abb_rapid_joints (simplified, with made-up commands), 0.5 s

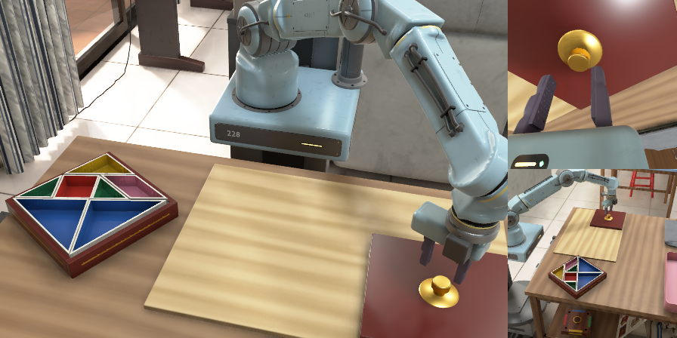R joints -40 60 -9 53 -14 80 37, 608 409 84, 0 0 -100, 47 88 0, 44. Torso joints 483. Camera 1252 257 718, -78 -19 -60, -24 97 1
MoveAbsJ [-40.4,60.1,-9.3,52.7,-13.8,80.3,37.4], v10, fine, tool0;
g_MoveTo 43.7;
Set_torso [483.2];

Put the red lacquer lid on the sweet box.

MoveAbsJ [-40.3,62.1,-8.9,54.7,-12.1,75.4,39.0], v80, fine, tool0;
g_MoveTo 3.7;
